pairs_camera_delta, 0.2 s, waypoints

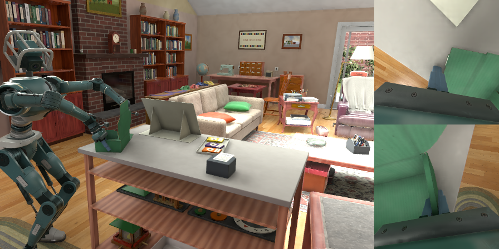R -471 145 1696, 51 84 21, -3 26 -97, 9. L -454 54 2089, -2 96 27, -3 26 -96, 0. Base. Camera 608, 2 -97 -26

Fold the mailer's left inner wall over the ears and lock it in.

R: position x=+1 y=+6 z=+1 rotation rx=-0.1 ry=+0.4 rz=-1.1 grip=-9 | L: position x=-3 y=+4 z=-7 rotation rx=+0.0 ry=-0.6 rz=+0.4 | base forward=+0 left=+0 turn_left=+0.0
